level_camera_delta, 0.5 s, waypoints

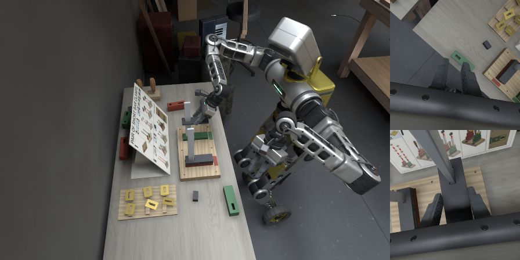R -1 934 936, -58 82 -6, -11 0 99, 45. L 207 772 515, -34 91 -25, -59 0 81, 24. Base. Camera 1102, 0 74 68, 100 1 0

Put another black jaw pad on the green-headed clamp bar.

R500598501500500500490 L500500500 B500500500
